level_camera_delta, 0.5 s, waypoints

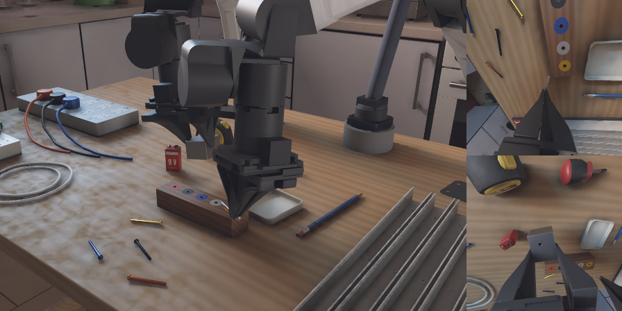R -56 303 769, 10 99 -11, 90 -14 -42, 40. L 2 316 558, -5 99 -16, 87 13 47, 3. Camera 377, 0 39 92, 100 0 0

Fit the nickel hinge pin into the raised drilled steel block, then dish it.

R527440499473507485490 L525452530470538506497
